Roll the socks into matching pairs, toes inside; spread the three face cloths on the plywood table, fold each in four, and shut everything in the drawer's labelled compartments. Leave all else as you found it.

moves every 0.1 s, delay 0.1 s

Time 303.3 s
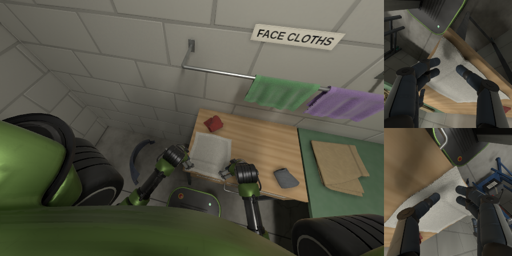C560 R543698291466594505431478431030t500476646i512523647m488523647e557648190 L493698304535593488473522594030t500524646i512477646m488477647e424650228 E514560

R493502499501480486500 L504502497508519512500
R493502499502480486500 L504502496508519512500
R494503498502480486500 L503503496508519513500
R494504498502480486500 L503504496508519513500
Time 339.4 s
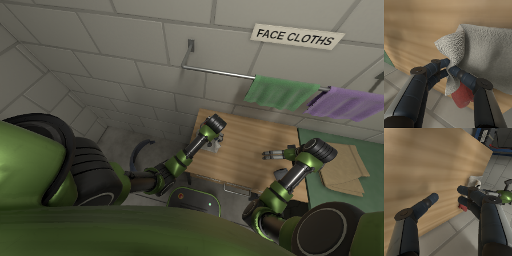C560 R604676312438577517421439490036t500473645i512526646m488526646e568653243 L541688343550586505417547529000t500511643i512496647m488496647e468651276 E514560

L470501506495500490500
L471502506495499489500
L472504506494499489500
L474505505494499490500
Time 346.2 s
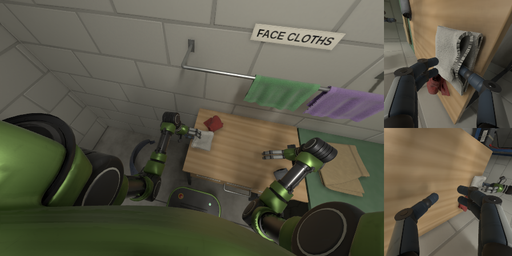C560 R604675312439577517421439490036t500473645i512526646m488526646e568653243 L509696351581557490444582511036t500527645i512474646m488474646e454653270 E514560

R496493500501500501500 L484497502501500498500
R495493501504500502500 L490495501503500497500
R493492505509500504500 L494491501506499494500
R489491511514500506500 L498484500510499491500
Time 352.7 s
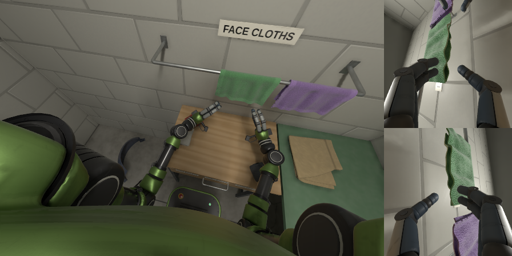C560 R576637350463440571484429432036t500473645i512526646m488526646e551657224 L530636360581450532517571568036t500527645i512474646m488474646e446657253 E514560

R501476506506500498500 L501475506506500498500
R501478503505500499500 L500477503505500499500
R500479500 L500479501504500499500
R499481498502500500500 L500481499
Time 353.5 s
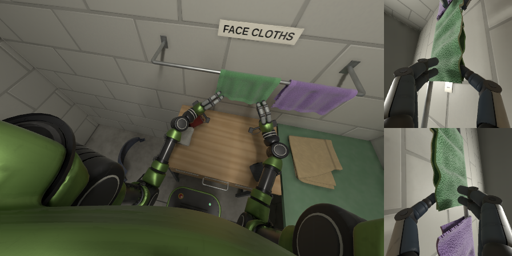C560 R576623353461434564482437424036t500473645i512526646m488526646e553657229 L531621364579445526518563576036t500527645i512474646m488474646e448657259 E514560

R498490492 L499491497
R498493493501500500500 L499493497
hold
R499498497
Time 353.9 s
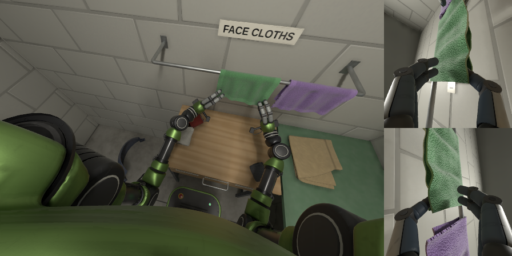C560 R576620351461433563481438424036t500473645i512526646m488526646e553657227 L530618363579445526518562576036t500527645i512474646m488474646e448657259 E514560

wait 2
R500500499t500504500i500496500m500497500 Lt500497500i500504500m500504500
R500501500m500496500 L500500500t500496500i500505500m500505500
R500502501t500504500i500496500m500496500 L500501501
R500502501t500504500i500496500m500496500 L500501501t500496500i500505500m500505500
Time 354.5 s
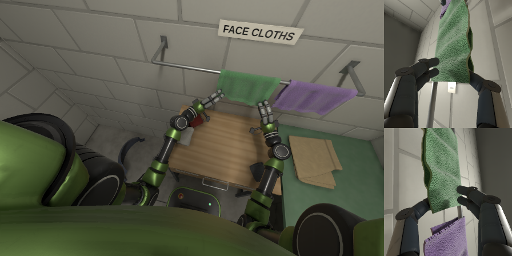C560 R576620350461433563481438423031t500475645i512524646m488524646e552657227 L530618363579445526518562576032t500525645i512476646m488476646e448657259 E514560

R500502501t500504500i500496500m500496500 L500502501t500496500i500505500m500505500
R500501501t500504500i500496500m500496500 L500502500i500505500m500505500
R500501501t500504500i500496500m500496500 L499502500t500496500i500505500m500505500
R500501502t500504500i500496500m500496500 L499502500i500505500m500505500
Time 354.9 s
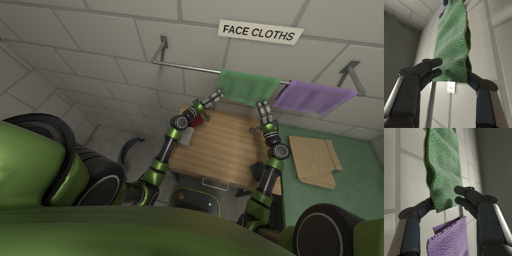C560 R576621351461433563481438423023t500480645i512519646m488520646e553657228 L531618364579445526518562576022t500521645i512482646m488482646e448657259 E514560

R500502502t500504500i500496500m500496500 L499502500t500496500i500505500m500505500
R500502502t500504500i500496500m500496500 L500502500t500496500i500505500m500505500
R500502501t500504500i500496500m500496500 L500502500i500505500m500505500
R500502501t500504500i500496500m500496500 L500502500t500496501i500505500m500505500
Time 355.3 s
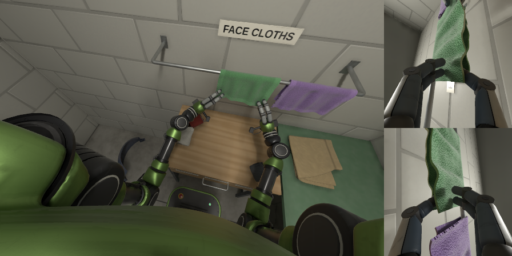C560 R576622352461433563481439423014t500484645i512515646m488515646e553657228 L531619364579445526518562576012t500517645i512487647m488487647e448657259 E514560

Rt500504500i500496500m500496500 Lt500496501i500505500m500505500
Rt500504500i500496500m500496500 Lt500496500i500505500m500505500
Rt500504500i500495500m500496500 Lt500495500i500505500m500505500
Rt500504500i500495500m500496500 Lt500494500i500505500m500505500
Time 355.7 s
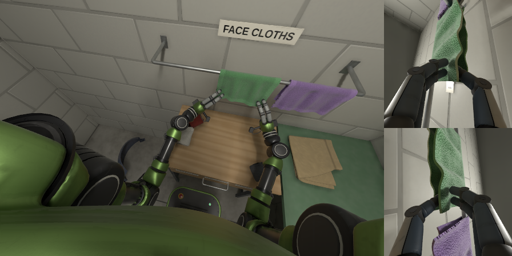C560 R576622353461433563481439423006t500488645i512511646m488512646e553657229 L531620364579445526518562576004t500513646i512492647m488492647e448657259 E514560

Rt500505500i500495500m500495500 Li500506500m500506500
Rt500505500i500494500m500495500 Lt500493499
Rt500502499i500493499m500494499 Lt500487494i500511495m500510495
Ri500492499m500493499 Lt500476487i500519490m500518490
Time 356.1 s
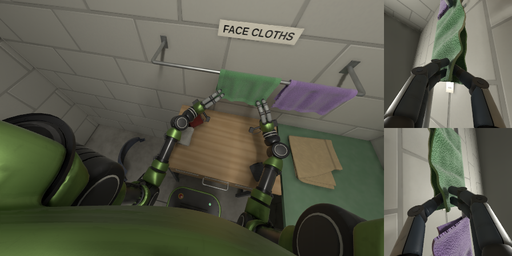C560 R576622353461433563481438423001t500490647i512509648m488508648e553657229 L531620365579445526518562576000t500511647i512494649m488495648e448657259 E514560

Ri500496498m500493499 Lt500469481i500525486m500524486
Ri500496498m500495499 Li500525486
Rt500515494i500489495m500491496
Rt500524488i500481491m500485491
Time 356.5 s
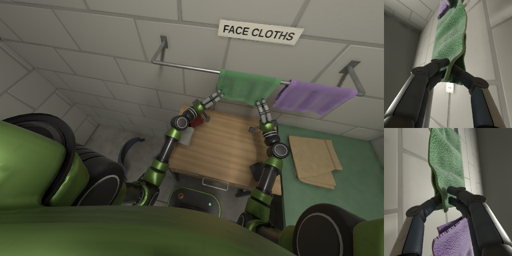C560 R576622353461433563481438423001t500488647i512507648m488505648e553657229 L531620365579445526518562576000t500509646i512495648m488498647e448657259 E514560

Rt500531482i500475486m500479487
Rt500530482
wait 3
Rm500480489
L499500498
R499501496501500500500 L499501496501500499500
R498502493502501500500 L498502493502500499500
R497504489503501500500 L496503488503500499500
R496505485503500499500 L495505484504500499500
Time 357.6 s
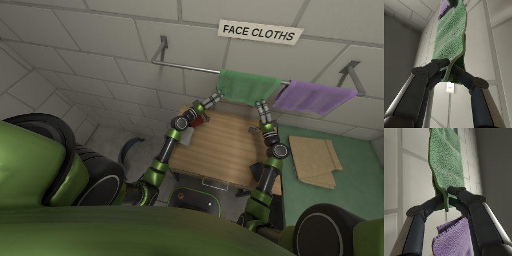C560 R576623352461433563481439423000t500490646i512507648m488504646e553657228 L530620364579444525519561577000t500509646i512495648m488498647e448657259 E514560

R495506482 L494507481
R495508480 L493508479
R493509478499500500500 L491511477499500500500
R492511475497500501500 L490512476497500500500
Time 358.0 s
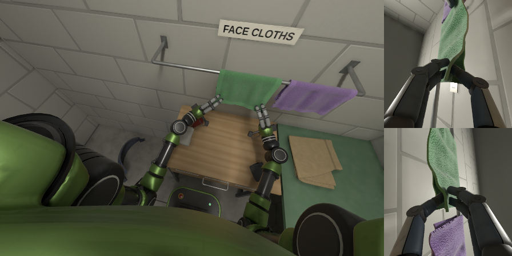C560 R575625348460431561481441422000t500490646i512507648m488504646e551657224 L529622359579443523519559579000t500509646i512495648m488498647e446657254 E514560

R490512473495500502500 L489514474495500501500
R489513472494500502500 L488515473494500501500
R487514472494500502500 L487516472493500501500
R487513474494500501500 L487516472493500501500
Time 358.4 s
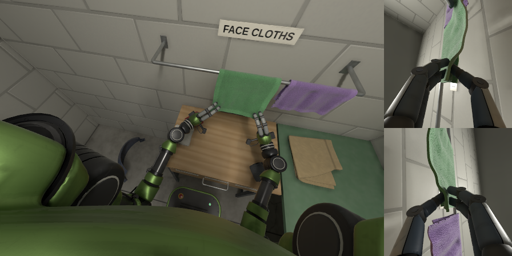C560 R573628340461433564481438424000t500490646i512507648m488504646e545655216 L526627351579444526519562576000t500509646i512495648m488498647e441656244 E514560

R490510481495500501500 L486516473491500502500
R495505489 L486514475490499502500
R498502495 L489510482491499502500
hold
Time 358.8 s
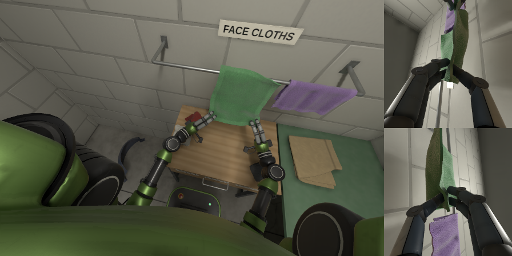C560 R569633332463437568482432429000t500490646i512507648m488504646e540653209 L521633342580449532517570569000t500509646i512495648m488498647e436653234 E514560

hold
hold
hold
hold
